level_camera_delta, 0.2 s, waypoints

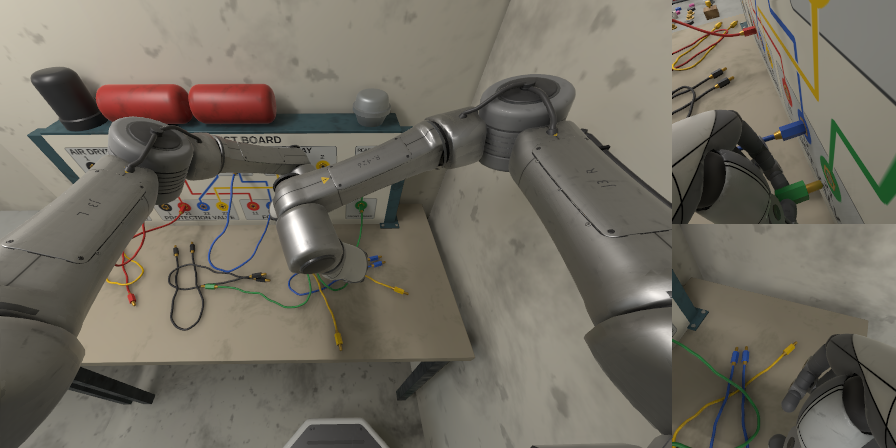R -5 481 326, -35 83 43, 92 39 1, 12, tips 16 31 122, 18 71 124, 7 47 80, -11 43 71. L -149 615 602, 16 91 37, 98 -19 4, 1, tips 18 -39 121, 19 -63 123, 7 -49 67, -11 -46 60. Base. Head -1 47. Camera 705, 0 74 68, 100 0 0

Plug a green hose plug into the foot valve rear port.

R500500500500500500499t500499500i500500500m500500500r500500500 L500499501500500500499t501483494i504518489m500500498r500499499 B500500500
